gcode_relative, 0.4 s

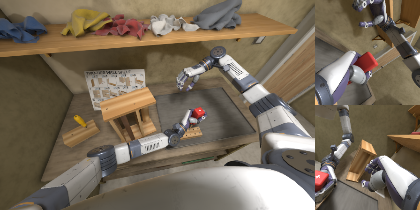R 521 -266 311, -19 39 -90, 2 92 39, 30, tips 15 24 124, 21 69 125, 4 69 126, -12 70 122, -28 72 109. L 384 -349 223, -21 -97 11, -98 20 -9, 0, tips 18 -40 119, 20 -53 120, 6 -43 118, -11 -42 111, -28 -61 110. Base. Head -14 52. Camera 123 -19 737, 60 -15 -79, -24 -97 0

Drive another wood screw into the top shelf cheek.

T1 G91 G1 X0.0 Y0.0 Z0.0 A0.0 B0.0 C0.0 S30.9
T2 G91 G1 X0.4 Y0.1 Z-7.7
